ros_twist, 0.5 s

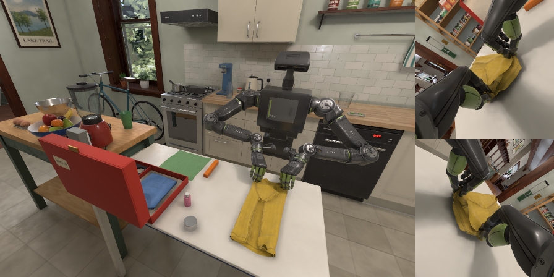R 439 -24 831, 36 0 -93, 80 51 31, 0, tips 14 41 124, 21 52 126, 4 51 128, -13 47 122, -28 49 109. L 438 103 833, 36 -1 -93, -79 52 -32, 0, tips 14 -38 124, 22 -51 126, 3 -49 126, -12 -47 122, -28 -49 109. Base. Camera 1269 83 1469, -80 -40 -45, -45 89 1

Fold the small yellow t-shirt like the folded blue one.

right_twist: {linear: {x: 0.025, y: -0.001, z: 0.089}, angular: {x: 0.01, y: 0.14, z: 0.02}}
right_gripper: {position: 0.000}
right_thumb: {thumb_x: -0.007, thumb_y: -0.040, thumb_z: 0.034}
right_index: {index_x: 0.003, index_y: 0.026, index_z: 0.014}
right_middle: {middle_x: -0.003, middle_y: 0.012, middle_z: 0.007}
right_ring: {ring_x: 0.000, ring_y: 0.000, ring_z: 0.000}
right_little: {little_x: 0.000, little_y: 0.000, little_z: 0.000}
left_twist: {linear: {x: 0.027, y: -0.001, z: 0.088}, angular: {x: 0.00, y: 0.15, z: 0.00}}
left_gripper: {position: 0.000}
left_thumb: {thumb_x: -0.008, thumb_y: 0.039, thumb_z: 0.032}
left_index: {index_x: 0.004, index_y: -0.024, index_z: 0.017}
left_middle: {middle_x: -0.002, middle_y: -0.012, middle_z: 0.008}
left_ring: {ring_x: 0.000, ring_y: 0.000, ring_z: 0.000}
left_little: {little_x: 0.000, little_y: 0.000, little_z: 0.000}
cmd_vel: {linear: {x: 0.000, y: 0.000}, angular: {z: 0.000}}
